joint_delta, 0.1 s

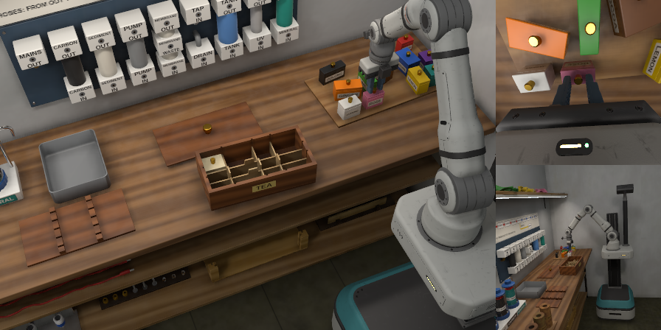R joints 97 35 104 0 41 -10, -7 -527 83, 0 0 -100, -100 -5 0, 25. Torso joints 442. Base. Camera 822 656 1463, -20 -59 -78, -93 36 -3

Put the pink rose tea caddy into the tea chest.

R499505502500492501500 B500500500
